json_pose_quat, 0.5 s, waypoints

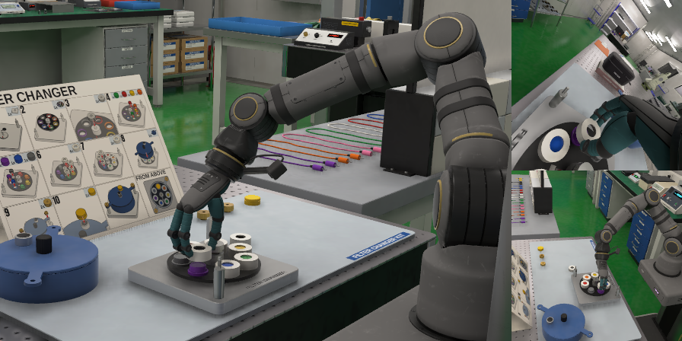R 465 81 87, 0 -1 -100, 26 97 -1, 32, tips 12 16 105, 20 61 106, 5 60 106. Base. Camera -357 995 537, 60 -76 -26, -78 -63 4
{"arm": {"position": [0.465, 0.081, 0.087], "rotation": [0.000, 0.132, 0.991, -0.005], "gripper": 0.032, "thumb": [0.012, 0.016, 0.105], "index": [0.020, 0.061, 0.106], "middle": [0.005, 0.060, 0.106]}, "base": [0.000, 0.000, 0.000]}

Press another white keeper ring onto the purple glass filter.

{"arm": {"position": [0.465, 0.082, 0.077], "rotation": [0.000, 0.128, 0.992, -0.006], "gripper": 0.017, "thumb": [0.013, 0.025, 0.104], "index": [0.019, 0.055, 0.105], "middle": [0.005, 0.056, 0.105]}}
